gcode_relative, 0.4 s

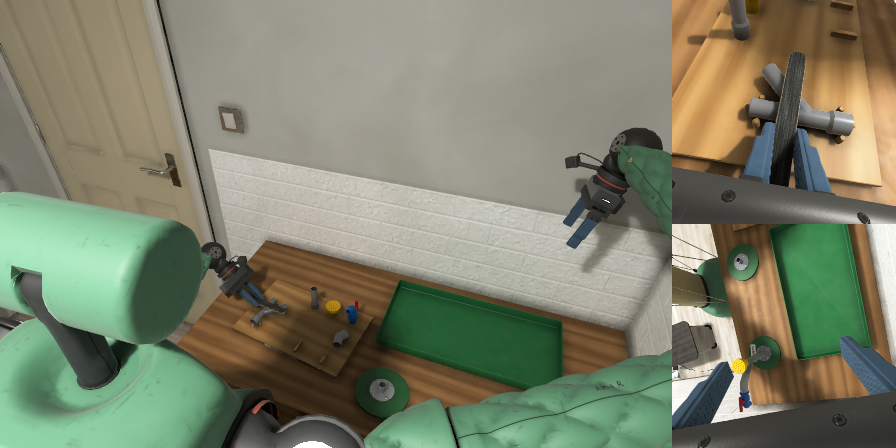R 784 -585 1247, -17 32 -93, 98 -6 -20, 110. L 742 246 802, -10 -73 -67, -98 19 -7, 20. Camera -123 -344 1854, 76 27 -59, 32 -95 -2

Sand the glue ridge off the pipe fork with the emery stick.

T1 G91 G1 X1.3 Y2.4 Z0.2
T2 G91 G1 X-0.6 Y-7.2 Z-0.7 A0.2 B-0.1 C0.0 S0.0
